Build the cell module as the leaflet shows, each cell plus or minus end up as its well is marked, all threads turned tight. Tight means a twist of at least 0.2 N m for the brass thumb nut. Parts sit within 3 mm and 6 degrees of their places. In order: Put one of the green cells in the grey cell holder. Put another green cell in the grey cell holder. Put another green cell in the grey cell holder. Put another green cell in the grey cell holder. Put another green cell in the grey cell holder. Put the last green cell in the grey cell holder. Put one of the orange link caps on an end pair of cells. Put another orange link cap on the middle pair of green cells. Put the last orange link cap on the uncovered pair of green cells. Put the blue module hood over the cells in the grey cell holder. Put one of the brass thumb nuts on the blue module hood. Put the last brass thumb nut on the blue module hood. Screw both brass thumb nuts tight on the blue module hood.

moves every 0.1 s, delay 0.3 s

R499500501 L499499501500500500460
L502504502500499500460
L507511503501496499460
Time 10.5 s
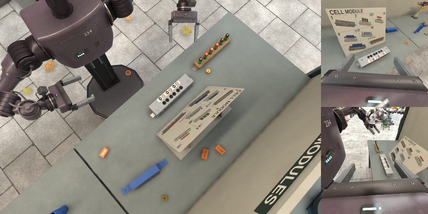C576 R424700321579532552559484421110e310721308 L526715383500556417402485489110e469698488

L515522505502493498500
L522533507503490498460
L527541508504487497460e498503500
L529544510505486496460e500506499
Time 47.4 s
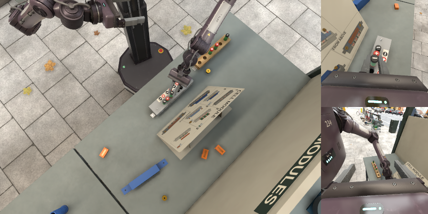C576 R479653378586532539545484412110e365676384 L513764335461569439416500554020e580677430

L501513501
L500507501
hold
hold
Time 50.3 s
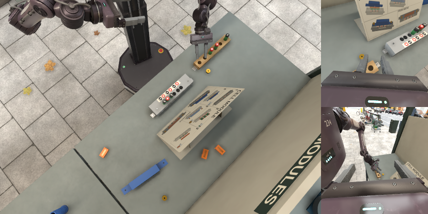C576 R479653378586532539545484412110e365676384 L558760389513569429402500482035e595665479

L516501521500492500500
L508500511500495500500
hold
hold
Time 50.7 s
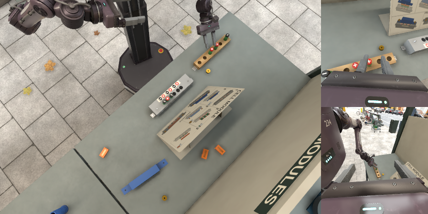C576 R479653378586533539545484412110e365676384 L572761405529569434409500460035e594660487

hold
hold
hold
L499500500
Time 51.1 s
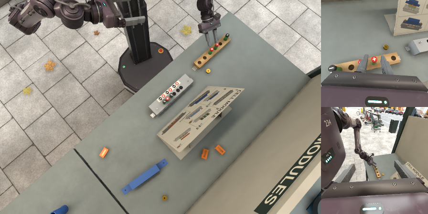C576 R479653378586533539545484412110e365675384 L574761408532569435410500456035e594659488

L498500500
hold
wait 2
L501513498
L502526495e500517484
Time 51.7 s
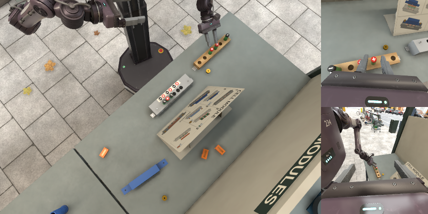C576 R479653378586533539545484412110e365676384 L574761408532569435410500456035e594660488

L502527494
L502521495
L501513499
L500506500
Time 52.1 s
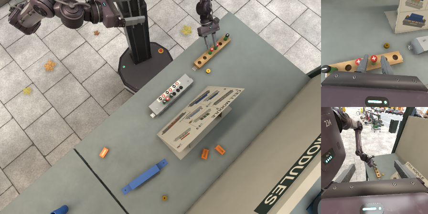C576 R479653378586533538545484412110e365676384 L574769406532569435410500456035e594664484

hold
hold
L500499501500500499466
L500500501
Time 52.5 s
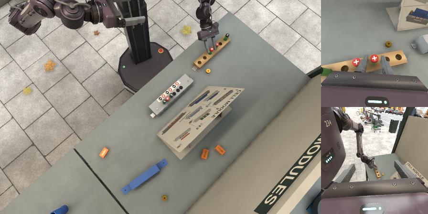C576 R479653378586533539545484412110e365676384 L575774405532569435410500456035e593668481

hold
hold
hold
hold
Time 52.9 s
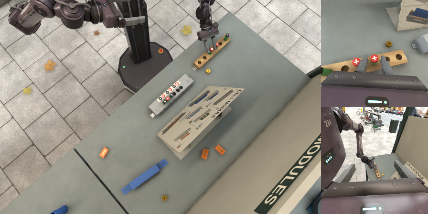C576 R479653378586533539545484412110e365676384 L575774405533569435410501456035e593669480

hold
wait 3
L499490500
L499480500
L499469497500501500500
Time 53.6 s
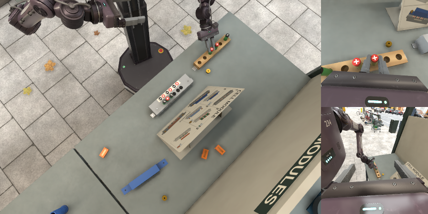C576 R479653378586533539545484412110e365676384 L575774405533569435410501456020e593669480

L496463492500503500500
L492469481500507500500
L488480468500510500500
L484490457500513500500
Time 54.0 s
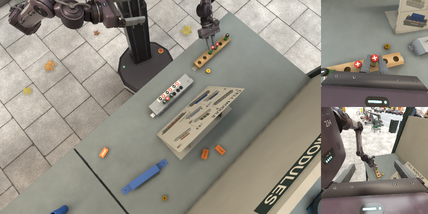C576 R479653378586532539545484412110e365676384 L575766404532569435410501456020e594663484

L481497451500516500500
L481499449500517501500
L480498450500517501500e502509468
L478498452500517500500e501508464
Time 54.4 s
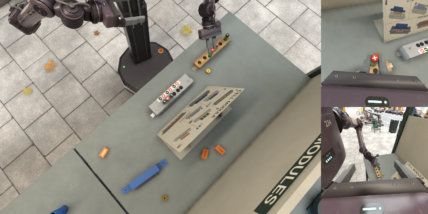C576 R479653378586533539545484412110e365676384 L570757391523569431405501470020e595660483

L475498455500517500500
L468498461500517500500
L461498467500517500500
L454499472500518500500
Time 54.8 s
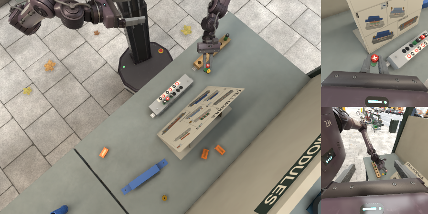C576 R479653378586533538545484412110e365676384 L561757368504569428400500496020e596664470

L450498475499518500500
L449498478500518500500
L451499479500518500500e486505462
L458502481500516500500e485505464
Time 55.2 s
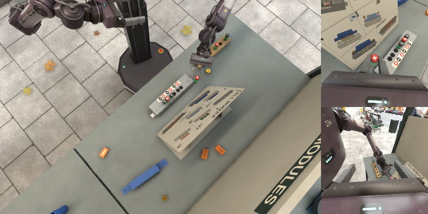C576 R479653378586533538545484412110e365676384 L548756353487569429402500519020e594669455

L467506486500512500500e485506472
L479507493500507500500
L491507497499504500500
L498509501
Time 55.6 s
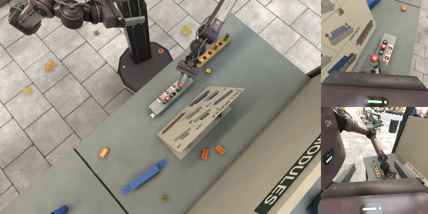C576 R479653378586532538545484412110e365676384 L523757341466569436412500548020e588672439

L500508502
L500504502
L501501501
hold
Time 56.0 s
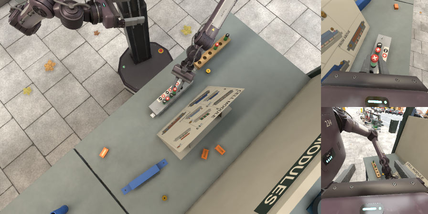C576 R478653378586532539545484412110e365676384 L518761338461569439416501554020e584674434

hold
hold
hold
hold
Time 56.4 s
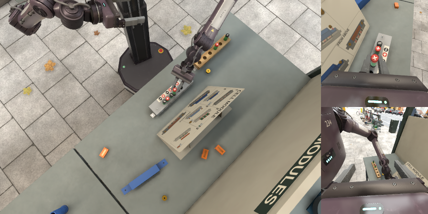C576 R479653378586532539545484412110e365676384 L518762339461569439416501554020e584675434

L502498501
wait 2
L500499502
hold
L500501502
L500502502
L500505502
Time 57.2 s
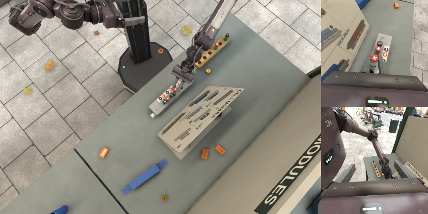C576 R479653378586532539545484412110e365676384 L518762339461569439416501554020e584675434

L500508502
L500512502
L500517501
L500519501
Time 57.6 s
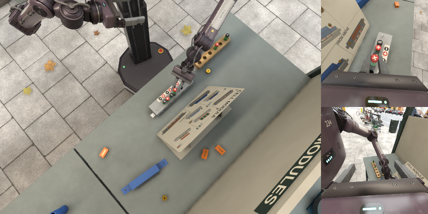C576 R479653378586532539545484412110e365676384 L518764339461569439416501554020e583676434

L500516501
L500511502
hold
hold
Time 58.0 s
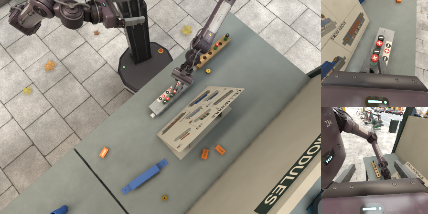C576 R479653378586532539545484412110e365676384 L518772339461569439416501554020e580679433

L501501502501500500500
hold
hold
L501501502501500500515
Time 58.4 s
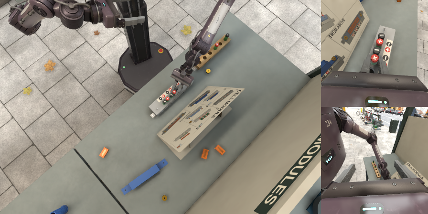C576 R479653378586532539545484412110e365676384 L518773339461569438416501554020e579681432

hold
hold
hold
hold
hold
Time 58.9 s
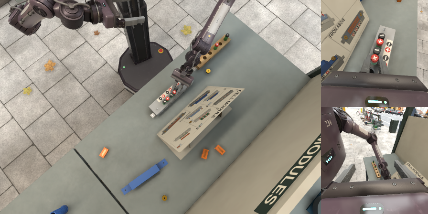C576 R479653378586532539545484412110e365676384 L518773339461569439416500554020e579680432

L500495502
L501489503
L503481504499499500500
L506472508499498500500
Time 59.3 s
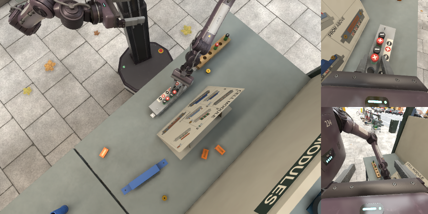C576 R479653378586532539545484412110e365676384 L518774339461569439416500554035e579681432

L512471515500496500500
L520477522500492500500
L527486530500488500500
L532495537500485500500
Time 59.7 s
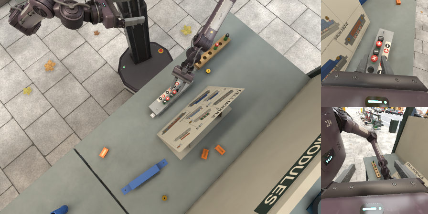C576 R478653378586532539545484412110e365676384 L519766341462569438415500553035e584677436

L535500539499483500500
L536501540499483500500
L536501540500483501500e508489535
L535501540500483501500
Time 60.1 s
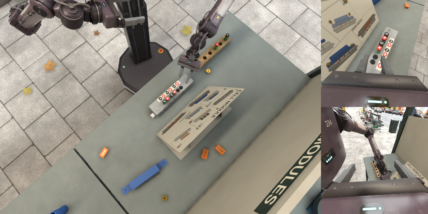C576 R479653378586532539545484412110e365676384 L530759353473569433407500537035e591672450

L536501539499483500500
L536502540500483499500
L535501541500483500500
L535501542499482500500
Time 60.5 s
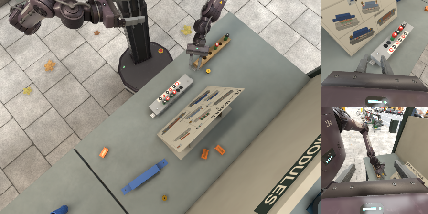C576 R479653378586532539545484412110e365676384 L546760371491569428401500511035e595667468

L536501541499482499500
L536500540500483500500
L535501541500483500500
L535501541500483499500
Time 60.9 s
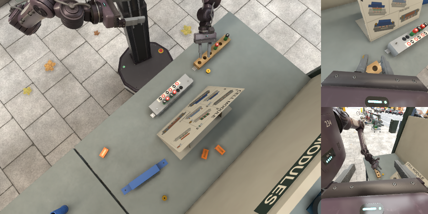C576 R479653378586532539545484412110e365676384 L563760389511569428401500484035e595662481

L535501542500483500500
L535501542500483500500
L534501541500483499500
L531500538500485499500
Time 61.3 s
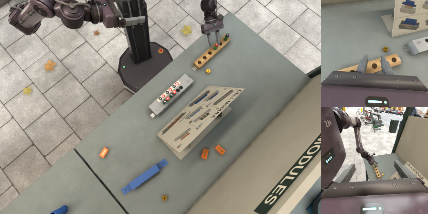C576 R479653378586533539545484412110e365676383 L576761405528569433407500462035e594656490

L524500530500488500500
L516500520500492500500
L509500511500495500500
hold
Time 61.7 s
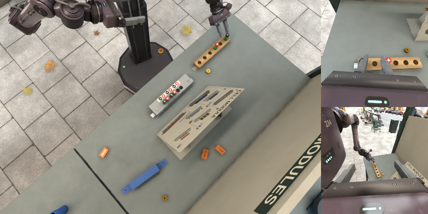C576 R479653378586533539545484412110e365676383 L594761426546568443422500438035e593651495

hold
hold
hold
hold
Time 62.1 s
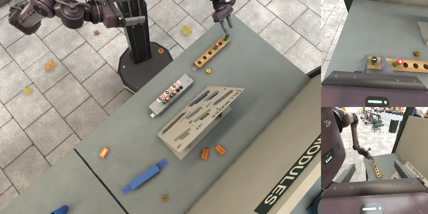C576 R479653378586533539545484412110e365676383 L599761432550569447428500431035e593649496

L497500500
hold
hold
hold
L502513498
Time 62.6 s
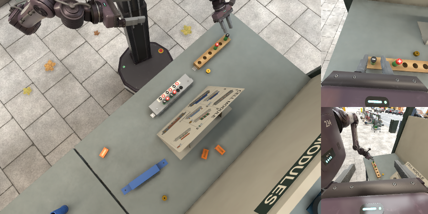C576 R479653378586533539545484412110e365676383 L598761431550569447427500431035e593649496

L504525496499500499500
L504526496e502523484
L503521497e501517487
L502513497e501510491
L500506500
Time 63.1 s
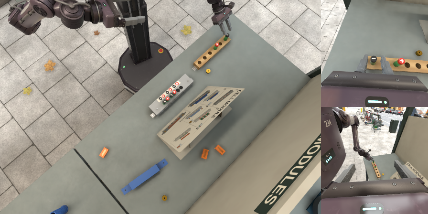C576 R479653378586533539545484412110e365676383 L599767430550568447427500431035e593655493

L499501501
hold
hold
L500500500500500500466
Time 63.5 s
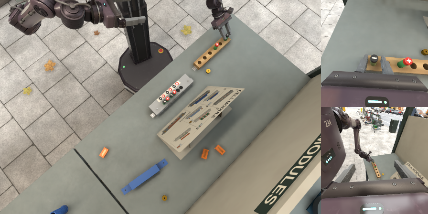C576 R479653378586533539545484412110e365676383 L600774429551568446427500431035e593660489

hold
hold
hold
hold
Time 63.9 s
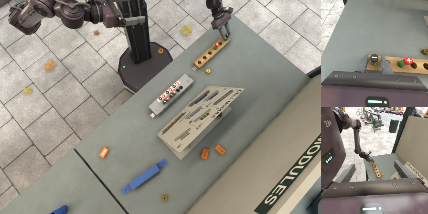C576 R479653378586533539545484412110e365676383 L600774429551568447427500431035e593660489

hold
hold
hold
L499491501
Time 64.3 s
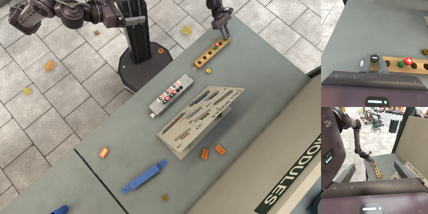C576 R479653378586533539545484412110e365676383 L600774429551568447427500431020e593660489

L499480501
L499467500
L497459498500501500500
L491460491500505500500
L483467482500509500500
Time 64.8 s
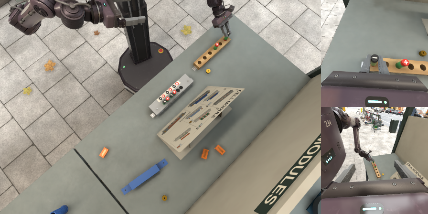C576 R479653378586533539545484412110e365676383 L600768429550568447427500431020e593657491

L474478471500512500500
L467488462499516500500
L463493459499518500500
L461494458500519500500
